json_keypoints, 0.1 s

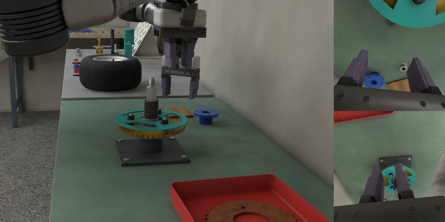R 504 -334 272, 0 0 -100, -97 -23 0, 23. L 541 -15 133, -2 -4 -100, -90 44 0, 69. Base. Camera 419 -1238 418, 7 96 -27, 100 -6 3
{"right": {"points": [504.0, -333.8, 392.0, 524.9, -329.2, 272.0, 483.6, -339.2, 271.9]}, "left": {"points": [542.6, -9.7, 252.9, 500.6, 4.7, 132.8, 580.5, -34.9, 133.2]}, "base": [0.0, 0.0, 0.000]}

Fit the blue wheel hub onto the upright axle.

{"right": {"points": [503.9, -333.9, 391.3, 524.8, -329.4, 271.3, 483.4, -339.4, 271.3]}, "left": {"points": [567.4, 25.4, 243.9, 510.7, 29.5, 123.9, 623.6, 13.9, 124.1]}, "base": [0.0, 0.1, 0.000]}
